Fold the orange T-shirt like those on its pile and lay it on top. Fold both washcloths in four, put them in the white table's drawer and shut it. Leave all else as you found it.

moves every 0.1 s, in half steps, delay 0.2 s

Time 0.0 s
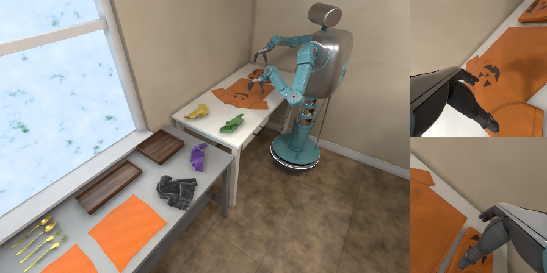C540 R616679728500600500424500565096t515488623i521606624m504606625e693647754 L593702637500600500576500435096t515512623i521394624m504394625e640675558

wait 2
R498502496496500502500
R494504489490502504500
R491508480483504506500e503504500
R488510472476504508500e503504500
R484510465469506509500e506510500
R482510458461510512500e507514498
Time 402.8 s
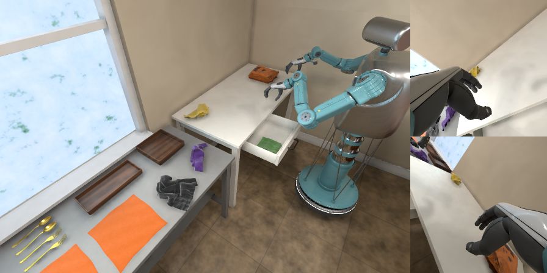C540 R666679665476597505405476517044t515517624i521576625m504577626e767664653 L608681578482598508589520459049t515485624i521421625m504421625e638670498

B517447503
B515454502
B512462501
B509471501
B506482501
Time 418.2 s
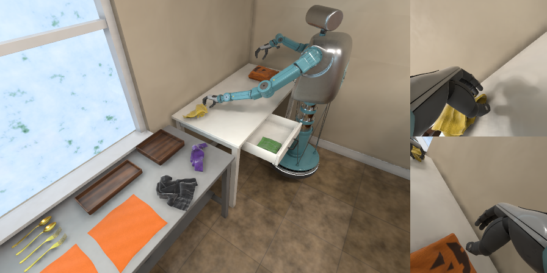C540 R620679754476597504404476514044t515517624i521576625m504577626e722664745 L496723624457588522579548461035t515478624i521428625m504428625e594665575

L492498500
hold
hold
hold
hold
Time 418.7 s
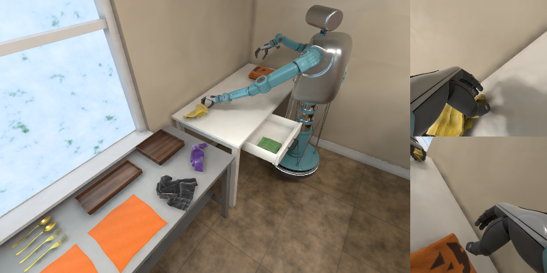C540 R620679754476597504404476514044t515517624i521576625m504577626e722664745 L493724625457588522579548462033t515478624i521429625m504429625e591661582

L499502499t500498500i500501500m500501500
L498502496t501490498i500506499m500504499
L496502496t500498500i500501500m500501500
L496502493t501489498i500507499m500504499
L494500494t499502501i500500501m500501501
Lt500495499i500504499m500503499
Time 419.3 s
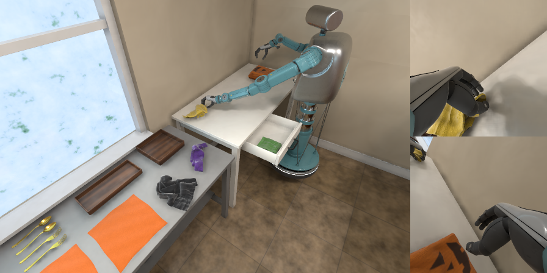C540 R620679754476597504404476514044t515517624i521576625m504577626e722664745 L493725624457588521579548462025t516472624i521433625m504432625e591660584

L499500499t501483495i499512497m500507498
Lt500497500i500503500m500502500
Lt500492498i500506499m500503500
Lt499509503i500495502m500499501
Lt500503501i500499500
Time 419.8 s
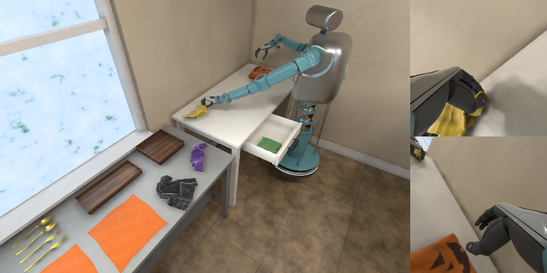C540 R620679754476597504404476514044t515517624i521576625m504577626e722664745 L492725624457588522579548462005t516460621i521442623m504437624e591659586

Lt500497499i500503499m500502499
Lt501486495i500510497m500505498
Lt502479491i499514495m500508497
Lt504473486i499518492m501510496
Lt504473485i499519491m501509497
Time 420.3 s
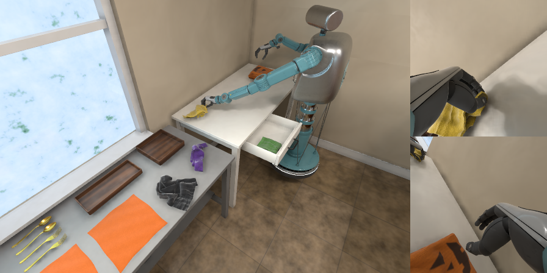C540 R620679754476597504404476514044t515517624i521576625m504577626e722664745 L492725624457588521579548462003t516460622i521444623m504439624e590659586

Lt504474485i498520490
Lt504473485i498521490m500507497
Lm500508497
Lt504473485i498522490
Lt505473485m500509497
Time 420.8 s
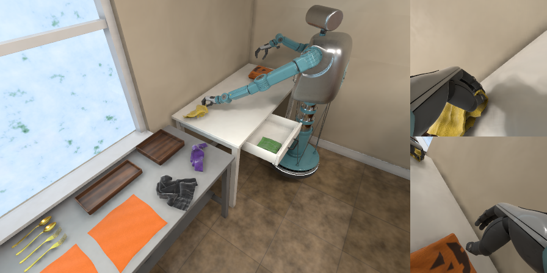C540 R620679754476597504404476514044t515517624i521576625m504577626e722664745 L492725624457588521579548462000t516455620i521444623m505445622e590659586

Lt505472484i499523489
Lt505471484m501509496
Li499523488
L504500501i498522489
L509492503t504471483m500510495
L511480503
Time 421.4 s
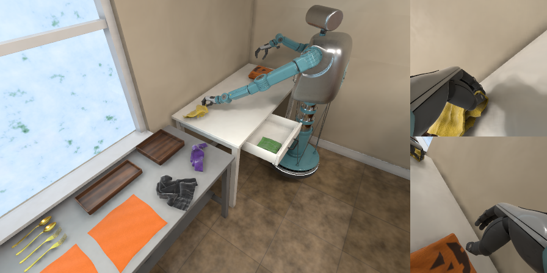C540 R620679754476597504404476514044t515517624i521576625m504577626e722664745 L492725624457588521579548461000t516454621i522446624m505445624e591659586

L513468501i498523488m500511495
L516462501
L517460500
L518462501
L516466501t504471483
